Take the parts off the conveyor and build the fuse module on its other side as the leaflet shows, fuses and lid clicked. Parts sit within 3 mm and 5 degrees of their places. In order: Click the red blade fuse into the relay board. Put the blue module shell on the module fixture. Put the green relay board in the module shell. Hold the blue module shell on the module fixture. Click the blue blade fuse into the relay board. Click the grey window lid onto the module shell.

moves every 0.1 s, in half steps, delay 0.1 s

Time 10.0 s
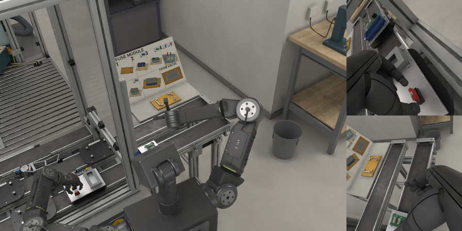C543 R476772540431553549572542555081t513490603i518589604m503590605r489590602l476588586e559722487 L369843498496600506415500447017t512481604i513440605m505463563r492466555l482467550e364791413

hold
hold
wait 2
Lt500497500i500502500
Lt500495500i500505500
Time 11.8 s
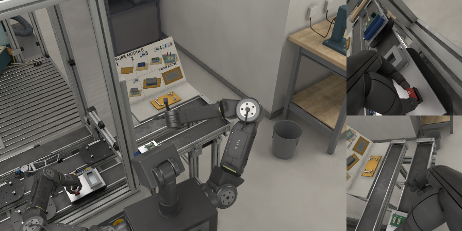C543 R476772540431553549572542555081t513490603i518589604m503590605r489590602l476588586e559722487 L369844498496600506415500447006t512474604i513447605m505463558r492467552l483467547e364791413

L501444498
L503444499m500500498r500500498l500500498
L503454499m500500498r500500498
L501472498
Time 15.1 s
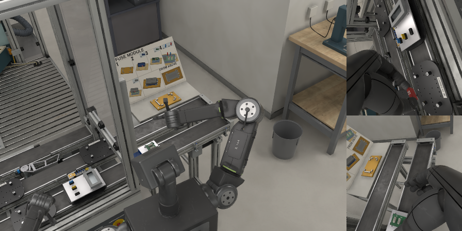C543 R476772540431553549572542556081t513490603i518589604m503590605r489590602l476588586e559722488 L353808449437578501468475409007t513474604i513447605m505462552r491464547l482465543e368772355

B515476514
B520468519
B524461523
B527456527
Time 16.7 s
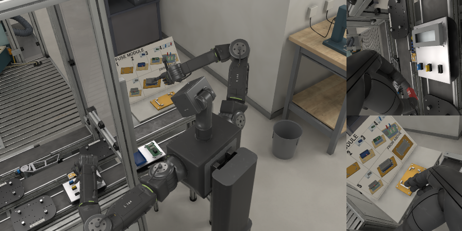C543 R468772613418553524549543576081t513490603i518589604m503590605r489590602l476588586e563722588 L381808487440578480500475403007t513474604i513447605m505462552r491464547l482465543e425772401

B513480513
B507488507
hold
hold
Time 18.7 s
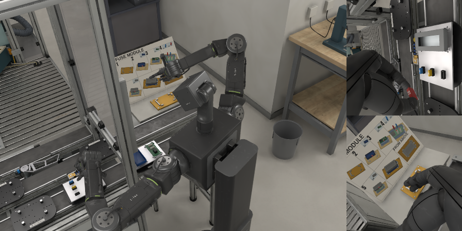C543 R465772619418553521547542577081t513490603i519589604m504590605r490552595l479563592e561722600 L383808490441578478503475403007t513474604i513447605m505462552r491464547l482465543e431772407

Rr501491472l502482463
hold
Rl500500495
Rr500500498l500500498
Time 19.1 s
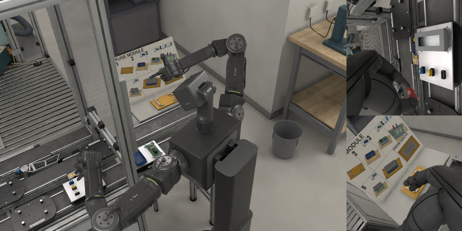C543 R465772619418553521547542577081t513489603i520589604m505590605r491533559l482532552e561722600 L383808490441578478503475403007t513474604i513447605m505462552r491464547l482465543e431772408

R508502501496502501500
R517508503488504501500r500500498e514502500
R531516505478506503500l500500499e529504497
R545524505466510507500r500500499e545506495
R557530502450512513500e561512494
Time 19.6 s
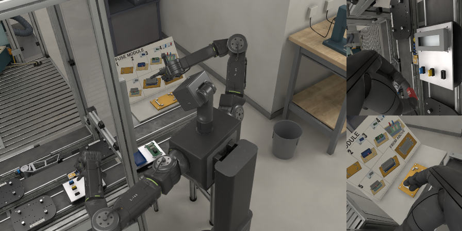C543 R467773620418554520548547574081t513489603i520589604m505590605r491533557l482532551e564723600 L383808490441578478503475403007t513474604i513447605m505462552r491464547l482465543e431772407

R563532495438516519500e574520495
R561530487423518529500e585530492
R554524479412520542500e592544492
R542512473402524556500e596558494
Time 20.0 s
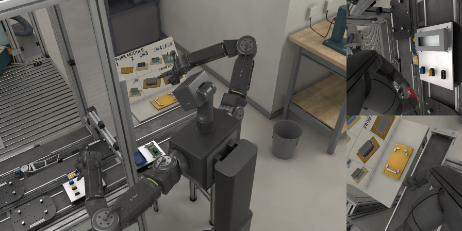C543 R476778619414550509547572550081t513489603i520589604m506590605r491533556l482532550e575726599 L383808490441578478503475403007t513474604i513447605m505462552r491464547l482465543e431772407

R528494471394528569500e597572496
R514474475388534580500e590588500
R504458488385538590500e581604504
R497450507380546593500e564618511
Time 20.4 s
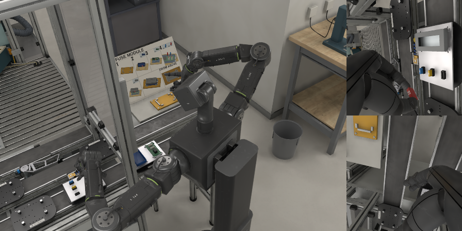C543 R481778614402518503518598493081t513489603i520589604m506590605r491533556l482532550e592736598 L383808490441578478503475403007t513474604i513447605m505462552r491464547l482465543e431772408

R493456529376552588500e547626518 Lt503487497
R489476547372556579500e525632526
R482508551371556563500e503630532
R468548542370552541500e480624538
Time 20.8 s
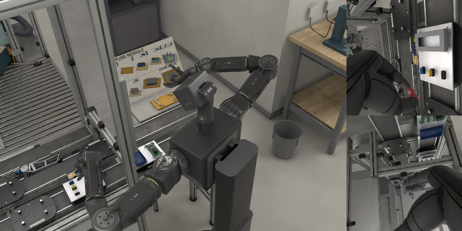C543 R480769618408479534461566435081t513489603i520589604m506590605r491533556l482532550e601756600 L383808490441578478503475403007t514474605i513447605m505462552r491464547l482465543e431772408

R454586518372542516500e459616543
R440618481378530492500e441600548
R436638442387518471500e428578547 Lt500487496
R437644403400504455500e415556547
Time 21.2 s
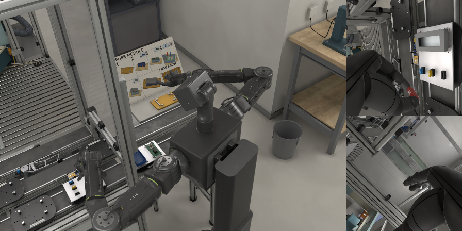C543 R474781625424503565435502424081t513489603i520589604m506590605r491533556l482532550e596775607 L383808490441578478503475403006t515474605i513447605m505462552r491464547l482465543e431772408

R450640372416490442500e413538543
R469630354428480435500e413524539
R493614349442472433500e418508533
R510596357454470434500e426500530
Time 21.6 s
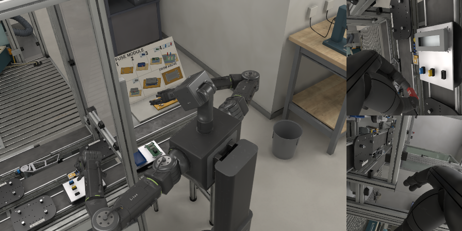C543 R465806607433555550432482429081t513489603i520589604m506590605r491533556l482532550e583784614 L383808490441578478503475403006t514474605i513447605m505462552r491464547l482465543e431772408

R524576374466470441500e430496522
R530558396475472449500e442490518
R530540421481478459500e453490513
R526526446488484472500e467490508
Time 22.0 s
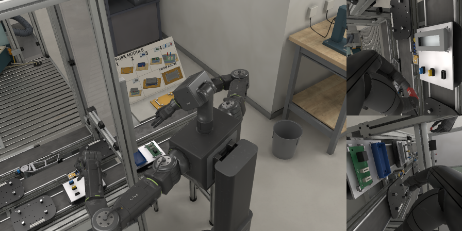C543 R468821584451584524439487421081t513489603i520589604m506590605r491533556l482532550e571783618 L383808490441578478503475403006t514474605i513447605m505462552r491464547l482465543e431772408

R517512469493490483500e482496505
hold
hold
hold
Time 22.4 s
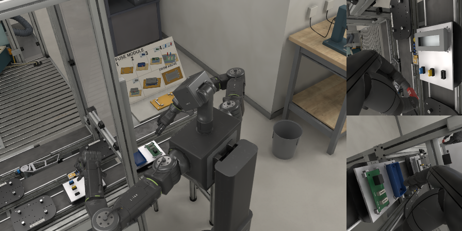C543 R471825577461590517444491418081t513489603i520589604m506590605r491533556l482532550e567782619 L383808490441578478503475403006t514474605i513447605m505462552r491464547l482465543e431772407

hold
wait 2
R504500499 Lt500487496
hold
hold
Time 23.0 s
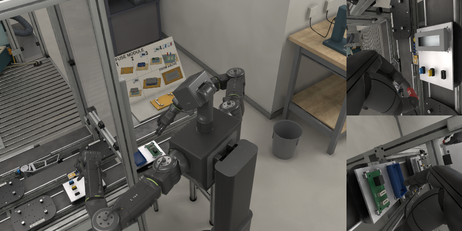C543 R471825577461591516444491418081t513489603i520589604m506590605r491533556l482532550e567782619 L383808490441578478503475403006t514474605i513447605m505462552r491464547l482465543e431772408

hold
R489500488500506500500t500502501i500495501m500497500
R476504476500512497500t500505501i500492501m500495500
R455510453501520494500t500504501m500495500
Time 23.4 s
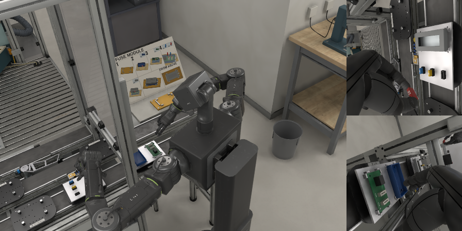C543 R471825576461591516443491418081t513490603i520588605m506589605r491533556l482532550e567783619 L383808490441578478503475403006t513474605i513447605m505462552r491464547l482465543e431772408

R435516435501526492500t500506501m500495500
R418520421500534490500t500503501m500499500
R409520412500538490500t500512502i500495501m500495501r500501498l501501499
R406522410501540492500t500501500i500499500m500498500r500501499l501500500
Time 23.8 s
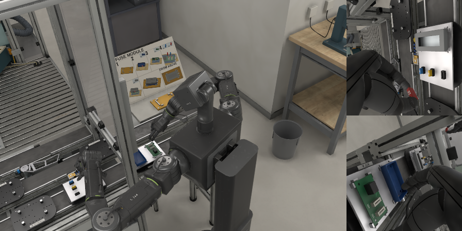C543 R461828568468592521433494426073t513496605i520581605m505583605r491533556l482532550e550787620 L383808490441578478503475403006t513474605i513447605m505462552r491464547l482465543e431772408

R407524411501538492500t500506501i500496501m500496500
R414532429501532494500t500518500i500490500m500490499r500500498l500500498
R424540450502522496500t500498500i500501500m500499500r500499500l500501500
R443538474502512499500t500507500i500498500m500496500r500500499l500500499
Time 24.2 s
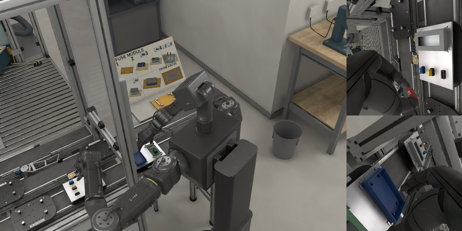C543 R446833554480594527418499442058t513505606i520575606m505578605r491534555l482533550e523795613 L383808490441578478503475403006t513474605i513447605m505462552r491464547l482465543e431772408

R463532492t500488498i500508499m500506500r500500501l500500501e467514477
R480520499e485504489
Rr500500501
hold
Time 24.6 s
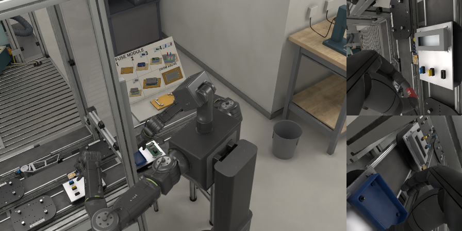C543 R438838551482594529415500447064t513502605i520579606m506579605r492534555l482533549e515798608 L383808490441578478503475403006t513474605i513447605m505462552r491464547l482465543e431772408

hold
hold
R500512500
R498526501
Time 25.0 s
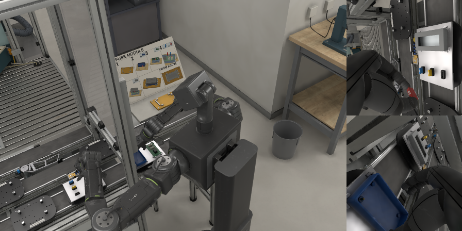C543 R437839551482594529415500447070t513498605i520581605m506581605r492534555l482533550e514798608 L383808490441578478503475403006t513474605i513447605m505462552r491464547l482465543e431772407

R497532500
R500532500
R502526499
R502522499
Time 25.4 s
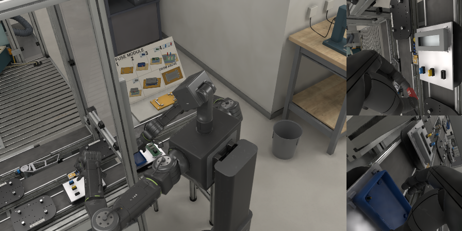C543 R436844551482594529415500447070t513498605i520581605m506581605r492534555l482533550e515801607 L383808490441578478503475403006t513474605i513447605m505462552r491464547l482465543e431772407

R504514499
hold
hold
hold
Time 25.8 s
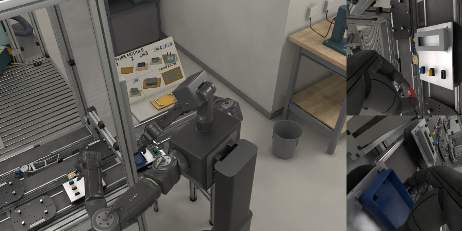C543 R436846551482594529415500447070t513498605i520581605m506581605r492534555l482533550e515802606 L383808490441578478503475403006t513474605i513447605m505462552r491464547l482465543e431772407

Rt500502500i500497500m500497500
Rt500504500i500494500m500495500
Rt500504500m500495500
Rt500504500i500495500m500495500
Rt500504500i500495500m500495500
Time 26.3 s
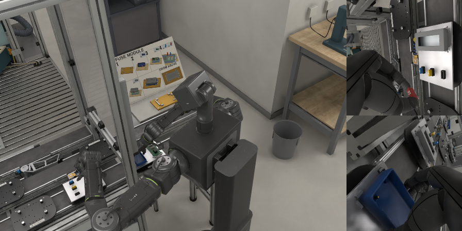C543 R436846551482594529415500447061t513502605i520575605m505576605r492534555l482533550e515803606 L383808490441578478503475403006t513474605i513447605m505462552r491464547l482465543e431772407

Rt500504500i500495500m500495500
Rt500504500i500495500m500495500
Rt500504500i500499500m500499500
Rt500507500i500496500m500497500
Rt501516499i499492500m500493499r500500498l500500498
R503498500t501523497i499488499m500489498l501500498
R503490500r500500497
R503478500t501523497i499486499m499487498l501501498
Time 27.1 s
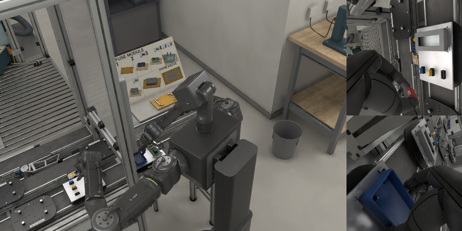C543 R436846551482594529415500447051t513507605i520571605m506571605r492534554l482533548e515803606 L383808490441578478503475403006t513474605i513447605m505462552r491464547l482465543e431772407

R509460503r500500498
R515446507r500500498l500500498
R516444509t501524496r500500498l500500498
R516452509
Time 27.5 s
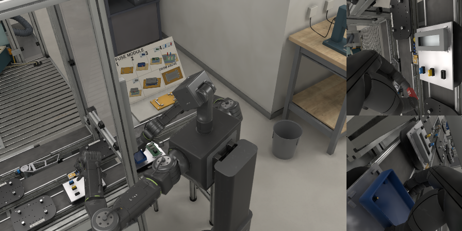C543 R437841551482594529415500447050t513507605i519570606m505570605r492534551l482534546e515800607 L383808490441578478503475403006t513474605i513447605m505462552r491464547l482465543e431772407

R512470506r500500498l500500498
R509484503
hold
Rr500501499l500501499
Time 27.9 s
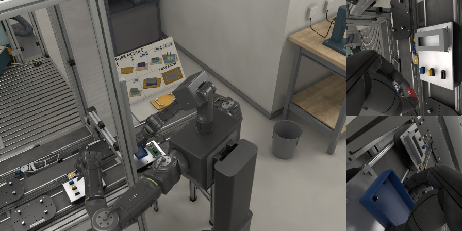C543 R439835553482594529416500446050t513507604i519570606m505570605r492534549l482534544e516797609 L383808490441578478503475403006t513474605i513447605m505462552r491464547l482465543e431772407

R503498500
hold
R506500508500504500500
R509500523500510500500r500501499
R516500547500518500500
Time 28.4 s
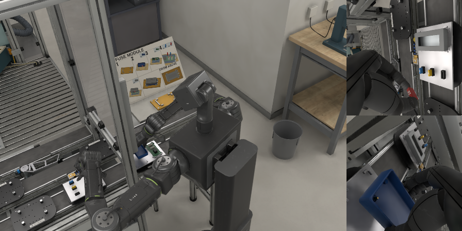C543 R439835553482594529415500448050t513507604i519570606m505570605r492534548l482535543e516797609 L383808490441578478503475403006t513474605i513447605m505462552r491464547l482465543e431772407

R521502573500528500500
R527502595500536500500e559496529
R533504611500542500500e567492529
R535504620501546502500e568490528
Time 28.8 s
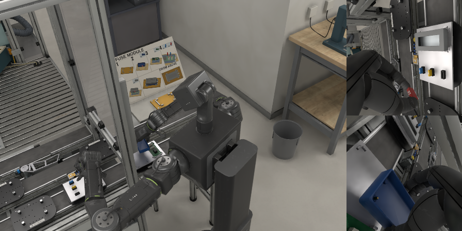C543 R443836566487594531408500462050t513507604i519570606m505570606r492535547l482535543e523797612 L383808490441578478503475403006t513474605i513447605m505462552r491464547l482465543e431772407

R536504621501546502500
R536506621500546500500
R534504622500546500500
R535504624500548500500
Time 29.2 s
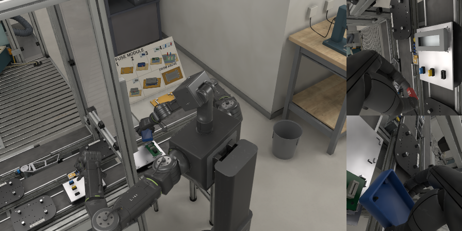C543 R448837586495594533401500487050t513507604i519570606m505570606r492535547l482535543e535795617 L383808490441578478503475403006t513474605i513447605m505462552r491464547l482465543e431772407

R535504624502548499500
R535504624503548500500
R535504624503548500500e542488507
R537506623501546502500
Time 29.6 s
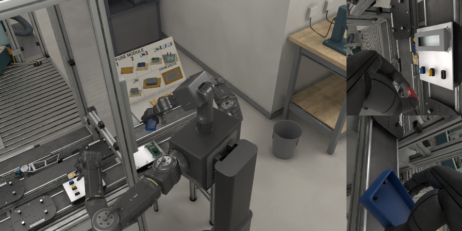C543 R454838606505594534401500515050t513507604i519570606m505570606r492535547l482535543e544795618 L383808490441578478503475403006t513474605i513447605m505462552r491464547l482465543e431772407

R536504621500546500500
R534504622500546500500
R535504624502548499500
R535504624503548500500
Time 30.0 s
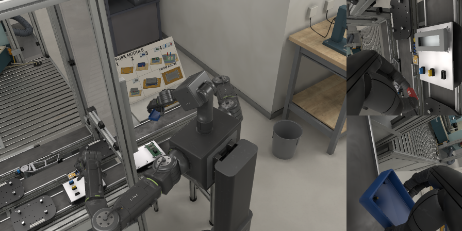C543 R460839627513594531408500540050t513507604i519570606m505570606r492535547l482535543e549793619 L383808490441578478503475403006t513474605i513447605m505462552r491464547l482465543e431772407

R534504622503546500500
R534504622501546502500e494492502
R534504622501546502500
R535504624501546502500
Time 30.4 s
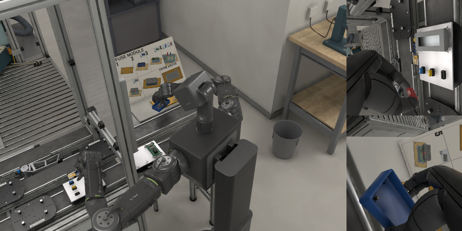C543 R465840648521594526423500563050t513507604i519570606m505570606r492535547l482535543e550793619 L383808490441578478503475403006t513474605i513447605m505462552r491464547l482465543e431772407

R534504622503546500500
R528514614502542499500
R517532598502534499500
R507544573503522500500
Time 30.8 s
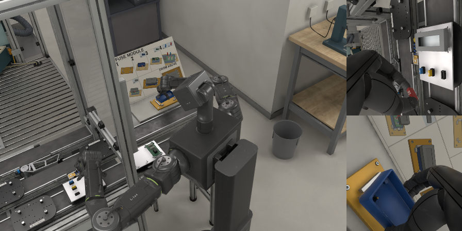C543 R471842668527594520441500581050t513507604i519570606m505570606r492535547l482535543e547792619 L383808490441578478503475403006t513474605i513447605m505462552r491464547l482465543e431772407

R498546546
R496534522503504500500
R497518509
hold
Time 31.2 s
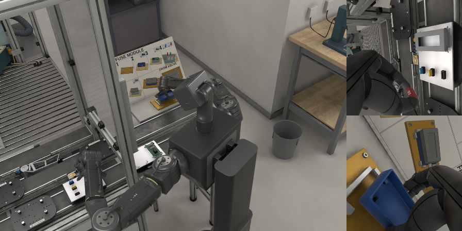C543 R471849676529594518448500585050t513507604i519570606m505570606r492535547l482535543e540795618 L383808490441578478503475403006t513474605i513447605m505462552r491464547l482465543e431772407

hold
hold
hold
R498506494500498500500
R497514492498496501500
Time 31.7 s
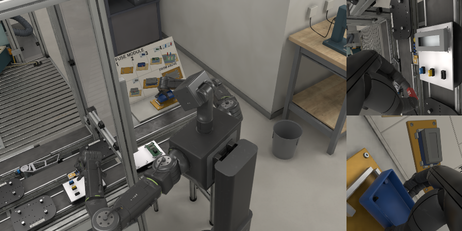C543 R471849676529594518447499585050t513507604i519570606m505570606r492535547l482535543e539796617 L383808490441578478503475403006t513474605i513447605m505462552r491464547l482465543e431772407

R497518492
R499518496
R500516497
R500514497
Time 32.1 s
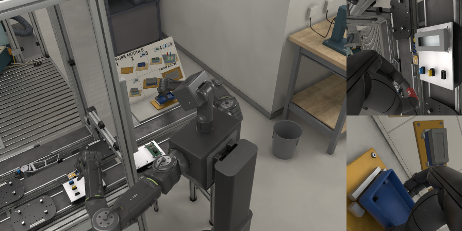C543 R470852675528594518446500584050t513507604i519570606m505570606r492535547l482535543e539797617 L383808490441578478503475403006t513474605i513447605m505462552r491464547l482465543e431772407

R502510499
hold
hold
hold
Rt500512500i500494500m500494499
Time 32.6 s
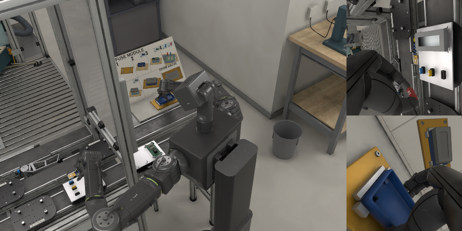C543 R470854675528594518446500584050t512507604i519570606m505570606r492535547l482535543e538798617 L383808490441578478503475403006t513474605i513447605m505462552r491464547l482465543e431772407

Rt501500500i500499500m500499500
Rt500499500i500501500m500501500
Rt500499500i500502500m500502500
Rt500499500i500502500m500502500
Rt500498500i500503500m500503500
Rt500495500i500506500m500507500r500499503l500500501
Rt500496500l500499505
Rr500498504
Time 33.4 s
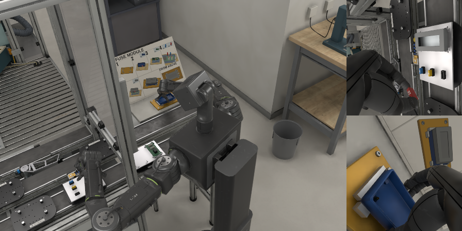C543 R470854675528594518446500584060t512502604i519575606m505575606r492535548l482535543e538798617 L383808490441578478503475403006t513474605i513447605m505462552r491464547l482465543e431772407

Rr500499505l500499502
R503488498l500500501
R503470498l500500501
R502444496500498500500t500506500i500496500m500495500r500501502l501499503e511470509
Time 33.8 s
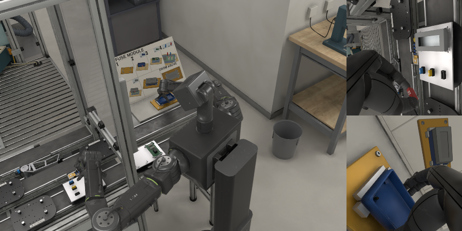C543 R470854675528594518446500584066t512500604i519578606m505579606r492533554l482533547e538798617 L383808490441578478503475403006t513474605i513447605m505462552r491464547l482465543e431772407

R502418489500496500500t500511500i500490500m500489500
R501414463500486500500t500512500i500489500m500488500
R497434426498474501500t500511500i500490500m500488500
R496460393497462500500t500501500i501500500m500499500
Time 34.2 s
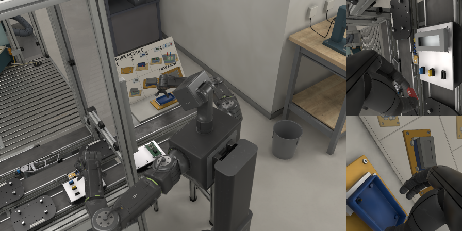C543 R469843673527594519444499583048t512509605i519569606m505570606r492534556l482532550e542792619 L383808490441578478503475403006t513474605i513447605m505462552r491464547l482465543e431772407

R496478376497454500500t501506499i500497499m500497499r500500499l500501499
R496488369497450500500t501500500i500497500m500497500r499500500l500501500
R497492366496450501500t500504500i500495500m500495500
R496492364496450501500i500499500m500499500
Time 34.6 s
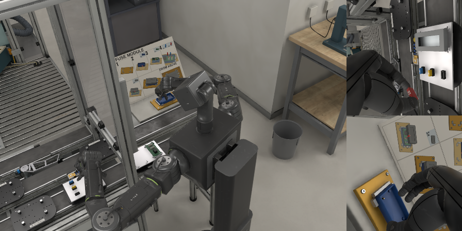C543 R468837655522594525426500567037t513515604i520565605m505564605r492534555l482533550e551791619 L383808490441578478503475403006t513474605i513447605m505462552r491464547l482465543e431772407

R496490364494450499500t500512498i500495499m500495498r500500498l500500499e527492501
R496492364494450499500t499500500i500499500m500499500r501500500l500499500
R497490366494450499500t500507499i500495499m500495499r500500499l500500499
R497492366496450501500t500497501i500500501m500501501r500500501l500500501
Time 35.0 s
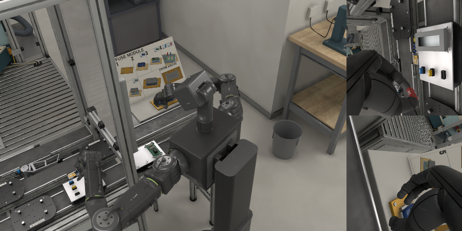C543 R467836633514595529410500543026t513521604i520560605m505560604r492534555l482533549e557790619 L383808490441578478503475403006t513474605i513447605m505462552r491464547l482465543e431772407

R497492366496450501500
R497492366496450501500
R497492366496450501500i500501500
R494490365496450501500e471504501
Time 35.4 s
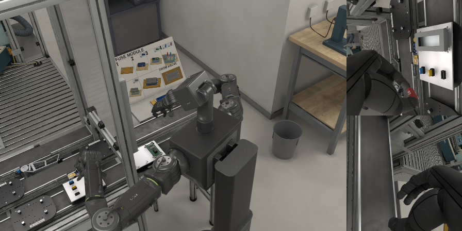C543 R465835611506595530401501516029t513519604i520560606m505560605r492534556l482533550e557791619 L383808490441578478503475403006t513474605i513447605m505462552r491464547l482465543e431772407

R494490365497450500500e465504502
R495490367497450500500e457504501
R497492366497448500500
R495490367496448501500
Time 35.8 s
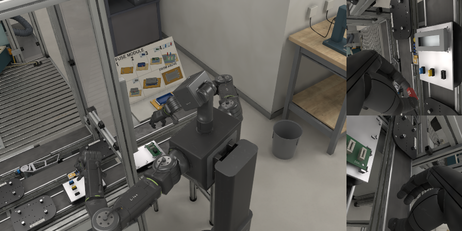C543 R464833589497595530401501488029t513519605i520561606m505560605r492534556l482533550e552792619 L383808490441578478503475403006t513474605i513447605m505462552r491464547l482465543e431772407

R495490367496450501500
R494496375496452501500
R491510392497456500500
R491522424497464500500
